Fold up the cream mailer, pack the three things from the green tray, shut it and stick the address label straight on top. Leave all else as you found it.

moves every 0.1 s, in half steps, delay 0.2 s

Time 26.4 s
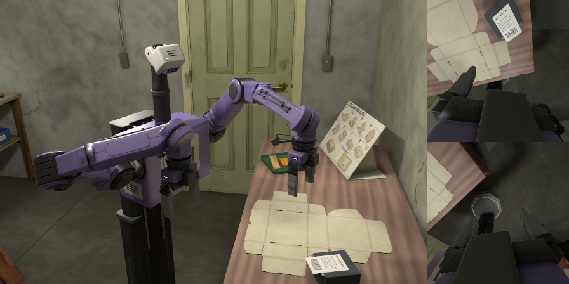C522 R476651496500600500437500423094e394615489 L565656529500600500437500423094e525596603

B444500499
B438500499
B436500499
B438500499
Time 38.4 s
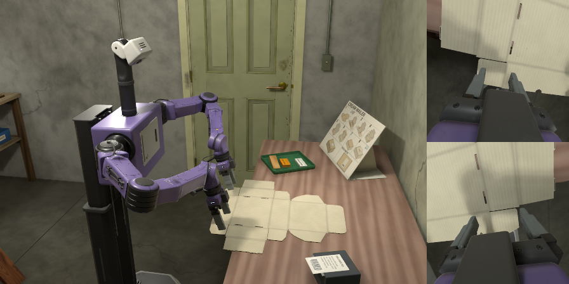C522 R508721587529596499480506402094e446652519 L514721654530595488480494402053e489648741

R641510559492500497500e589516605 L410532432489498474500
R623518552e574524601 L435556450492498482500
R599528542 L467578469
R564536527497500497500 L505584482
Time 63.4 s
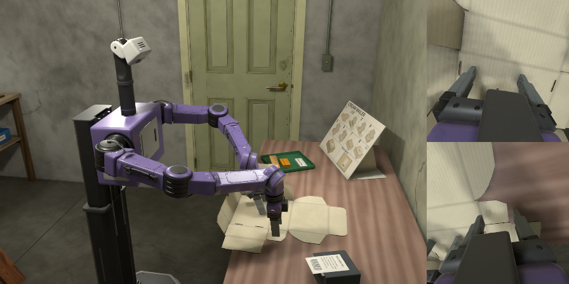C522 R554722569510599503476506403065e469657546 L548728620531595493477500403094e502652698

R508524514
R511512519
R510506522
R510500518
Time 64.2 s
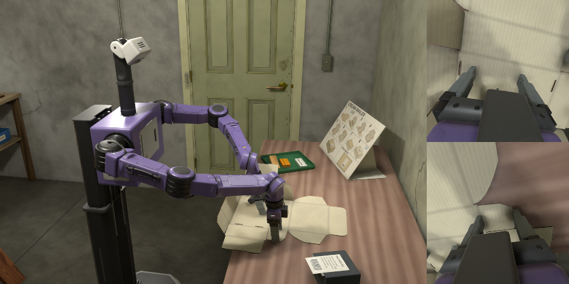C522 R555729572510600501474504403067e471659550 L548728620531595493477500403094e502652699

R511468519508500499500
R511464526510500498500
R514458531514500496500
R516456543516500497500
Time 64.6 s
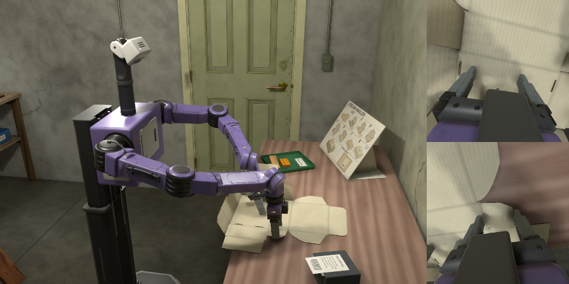C522 R555724572510600502475504403068e471658549 L548728620531595493477500403094e502652699

R518456547518500497500
R511470519516500497500
R502490484514500496500e483508466
R493512453512500497500e472518451
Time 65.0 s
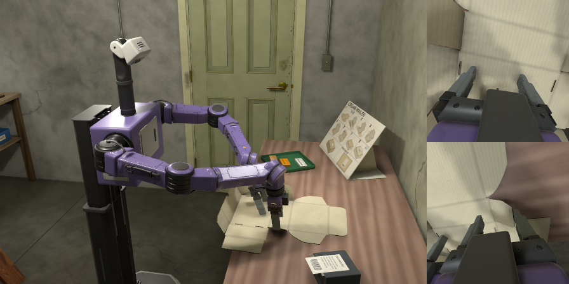C522 R556716576511599507474510404068e471654549 L548728620531595493477500403094e502652699

R490522441512500497500e470520450
R492540451510500498500
R496554465510500498500 L500532500
R500548480
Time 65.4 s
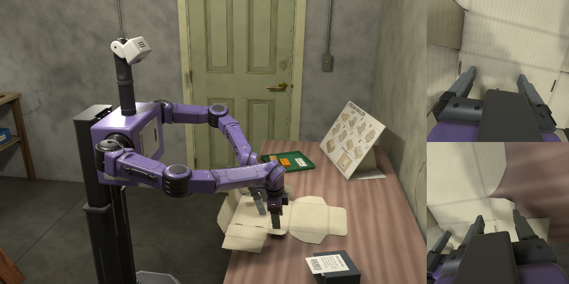C522 R555715573513598513475516405065e468656543 L548728620531595493477500403094e502652698

R503532488
hold
hold
R504506500
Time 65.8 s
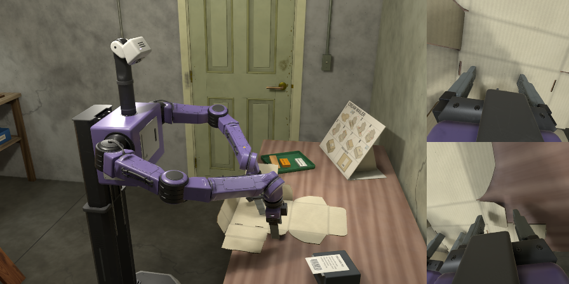C522 R554722569514597518475521405065e466659541 L548728620531595493477500403094e502652698

L500532500
R505508502
R507518506
R510528513
R513520525
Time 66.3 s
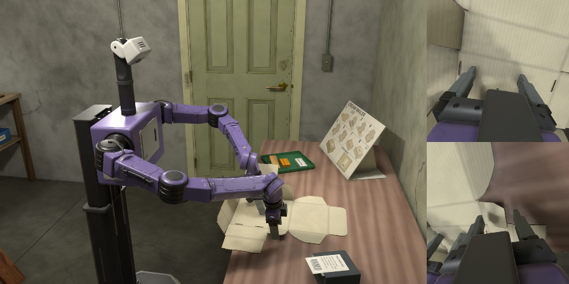C522 R554722569514597518475521405065e466659541 L548728620531595493477500403094e502652698

R516502537
R519478549
R520464557e519484529
R522464571498500501500e527486543
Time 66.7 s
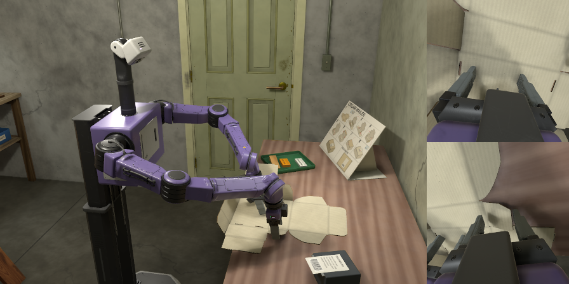C522 R555724573514597517475521405066e467660543 L548728620531595493477500403094e502652698

R527470582496500500500e527488552
R527478588495502489500e520488535
R528488590499504477500e508496514
R526510585498506470500
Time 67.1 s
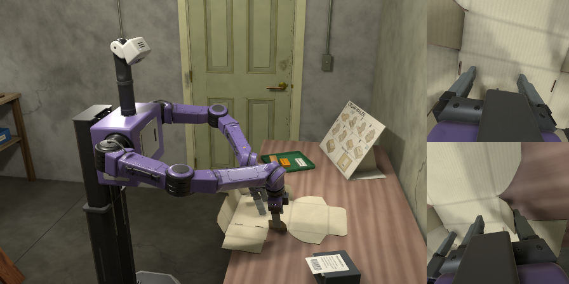C522 R558717583514598515475518405066e470657549 L548728620531595493477500403094e502652698

R524530575499506472500
R520542557499504477500
R516548541500502485500
R510538524
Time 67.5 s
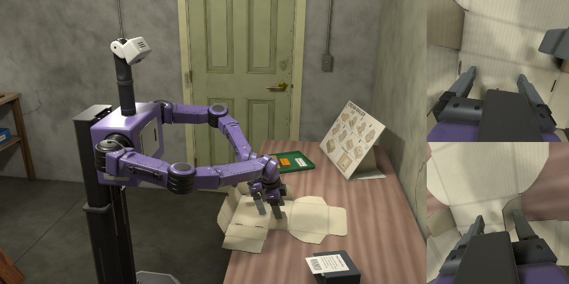C522 R561718596528595513475520405065e472656551 L548728620531595493477500403094e502652698

R507520510
R502482490500500500500
R498446475502500504500e493478475
R493412464501500506500e489464465
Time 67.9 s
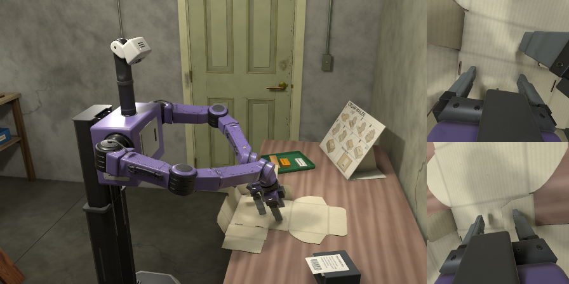C522 R562723600533594512476521405065e472658553 L548728620531595493477500403094e502652698

R481398462504498509482
R448408466505498507500
R411430465507498506482e444466402
R377458462510500502500e416476377
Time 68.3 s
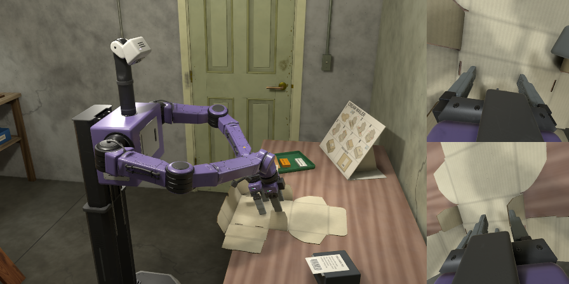C522 R560709595531594513475521405047e471654548 L548728620531595493477500403094e502652698

R357476457512500502483e398490374
R347490453513500499500e379496376
R341498451515500500486e366500386
R341508449515500500500e353506398
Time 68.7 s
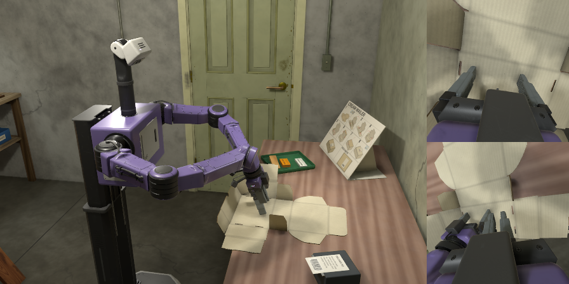C522 R541701590531593518476526407014e460649531 L548728620531595493477500403094e502652699

R342514447517500499500
R349528448519498498500
R356542449521498498500
R360552449523498497500
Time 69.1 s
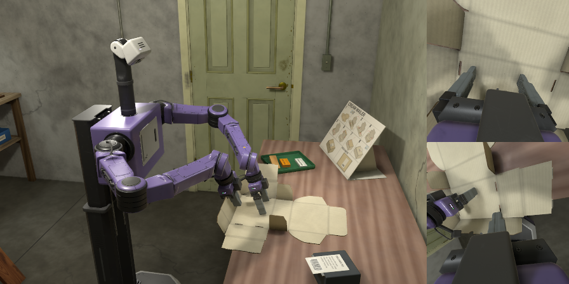C522 R516702582533591525476534409000e438650514 L548728620531595493477500403094e502652698

R371554453521500498500
R405542467517500499500
R448526481
hold
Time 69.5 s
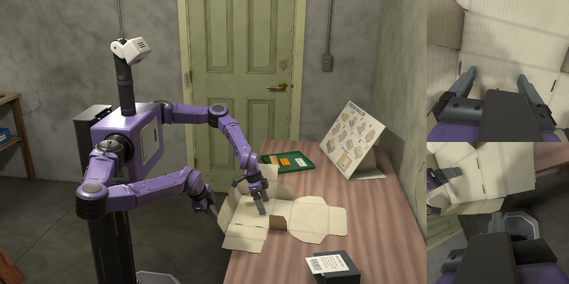C522 R494708574535587535478544413000e410650507 L548728620531595493477500403094e502652698

hold
hold
hold
R519530518
